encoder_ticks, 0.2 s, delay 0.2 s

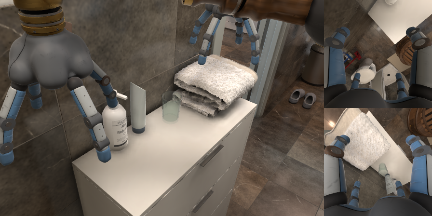R joints 48 91 -84 85 91 -96 -53, 769 -329 245, 0 0 -100, 0 100 0, 195, tips 0 -110 179, 109 0 179, 0 109 179, -109 0 179. L joints -42 91 83 82 -90 -97 49, 786 209 248, 0 0 -100, 0 -100 0, 195, tips 0 110 179, 110 0 179, 0 -110 179, -110 0 179. Torso joints 265. Camera 401 393 565, 52 -63 -57, -75 -66 3
2590,3088,1093,3016,3079,956,1450,195,0,-110,179,109,0,179,0,109,179,-109,0,179,1574,3084,2996,2985,1024,949,2608,195,0,110,179,110,0,179,0,-110,179,-110,0,179,265

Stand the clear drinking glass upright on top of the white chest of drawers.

2588,3085,1093,3020,3074,961,1467,180,0,-98,179,98,0,179,0,98,179,-98,0,179,1575,3084,2996,2985,1023,949,2608,195,0,110,179,110,0,179,0,-110,179,-110,0,179,265
